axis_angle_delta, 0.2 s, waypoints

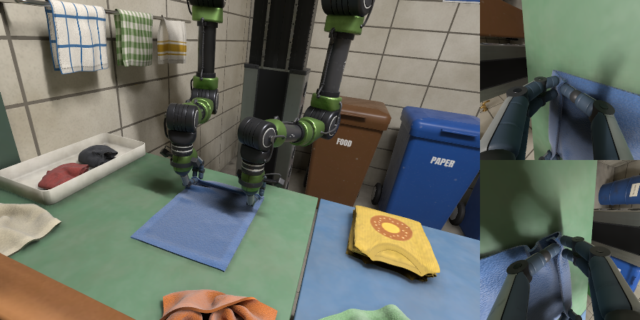R 325 -119 831, -60 0 -80, -80 0 60, 1, tips 0 -9 145, 12 9 147, -12 9 147. L 325 92 829, -59 0 -80, 80 0 -59, 2, tips 0 9 144, 12 -10 146, -12 -10 146. Base. Camera 1011 264 1273, -86 -29 -43, -36 93 8

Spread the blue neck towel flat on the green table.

right position: 0.3 0.0 0.0; rotation: 0.04 -1.00 0.00 7.3; gripper: 1.6; thumb: 0.0 -0.9 0.1; index: 0.0 0.8 -0.1; middle: 0.0 0.7 -0.1
left position: 0.4 0.1 0.0; rotation: 0.04 -1.00 0.00 7.2; gripper: 1.5; thumb: 0.0 0.7 0.2; index: 0.0 -0.6 0.1; middle: 0.0 -0.5 0.1
base: 0.0 0.0 0.0
